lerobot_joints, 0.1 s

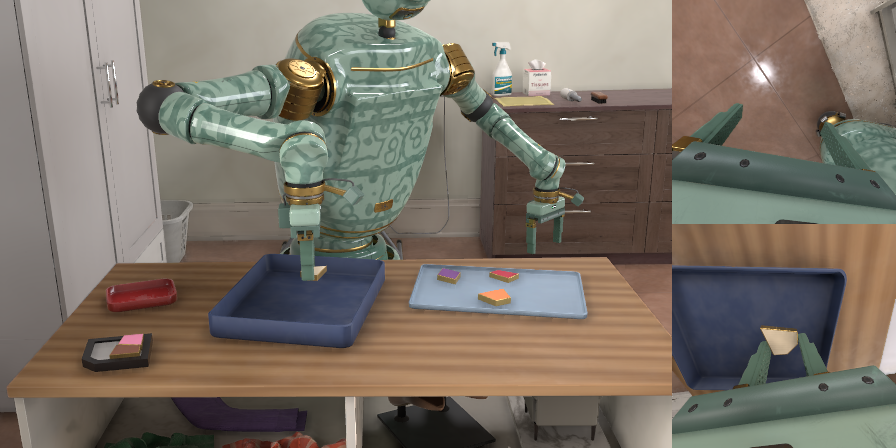R joints 79 92 -69 118 116 -95 7, 425 -439 739, 0 0 -100, 75 -66 0, 40. L joints -30 55 17 113 73 -77 33, 286 491 512, 2 0 -100, 0 -100 0, 110. Torso joints 114. Camera 1398 -1224 1216, -72 63 -30, 67 75 -3
{"right_j1.pos": 78.6, "right_j2.pos": 92.4, "right_j3.pos": -68.5, "right_j4.pos": 118.3, "right_j5.pos": 115.7, "right_j6.pos": -95.2, "right_j7.pos": 6.7, "right_grip.pos": 36, "left_j1.pos": -29.9, "left_j2.pos": 55.2, "left_j3.pos": 16.8, "left_j4.pos": 112.7, "left_j5.pos": 72.5, "left_j6.pos": -77.0, "left_j7.pos": 32.8, "left_grip.pos": 100, "t1.pos": 114.0}

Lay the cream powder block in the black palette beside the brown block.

{"right_j1.pos": 77.6, "right_j2.pos": 98.6, "right_j3.pos": -70.3, "right_j4.pos": 113.8, "right_j5.pos": 116.6, "right_j6.pos": -90.3, "right_j7.pos": -8.3, "right_grip.pos": 34, "left_j1.pos": -29.9, "left_j2.pos": 55.3, "left_j3.pos": 16.8, "left_j4.pos": 112.7, "left_j5.pos": 72.5, "left_j6.pos": -77.0, "left_j7.pos": 32.8, "left_grip.pos": 100, "t1.pos": 114.0}
